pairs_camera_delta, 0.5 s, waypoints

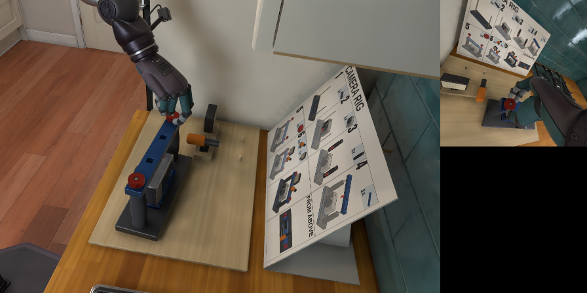R -104 -71 765, -10 72 68, 85 42 -33, 22, tips 13 27 124, 26 65 125, 5 64 125, -10 43 56, -22 42 51. Camera 643, 10 -73 -68

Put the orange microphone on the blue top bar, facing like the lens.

position x=-1 y=+1 z=-1 rotation rx=-0.5 ry=+0.1 rz=+0.5 grip=+18 thumb thumb_x=+2 thumb_y=-8 thumb_z=+0 index index_x=-2 index_y=+9 index_z=+0 middle middle_x=+1 middle_y=+10 middle_z=+0 ring ring_x=+0 ring_y=-2 ring_z=+7 little little_x=+1 little_y=-3 little_z=+7
